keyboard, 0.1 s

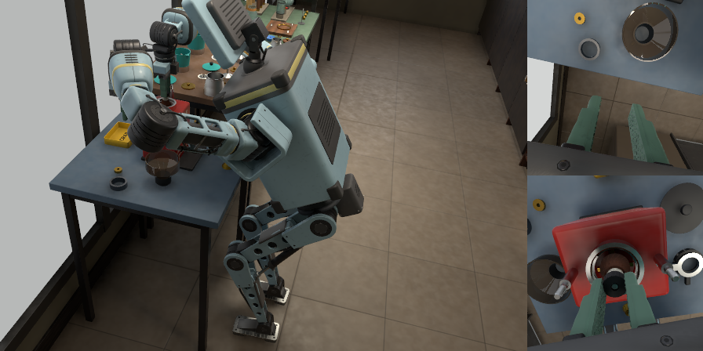R -267 816 1553, 0 100 0, 18 0 98, 22. L -327 782 1306, 0 100 -1, 97 0 -24, 32. Base. Camera 1837, 5 59 80, 100 -9 0

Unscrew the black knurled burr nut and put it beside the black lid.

R> q11 x22
